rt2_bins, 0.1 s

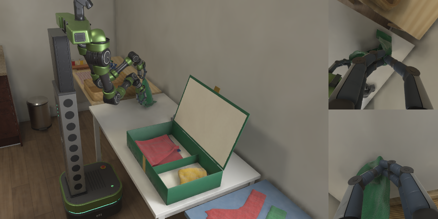R 508 104 75, 4 0 -100, -96 27 -4, 0, tips 0 -6 144, 12 0 145, -12 -1 146. L 599 279 218, 16 0 -99, 91 39 15, 0, tips 0 10 144, 12 -3 147, -12 -3 146. Base. Camera -359 -1929 1185, 42 78 -47, 89 -45 5

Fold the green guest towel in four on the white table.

0 128 123 133 128 128 129 255 128 128 128 128 128 128 128 128 128 127 127 131 128 128 128 255 128 128 128 128 128 128 128 128 128 128 128 128
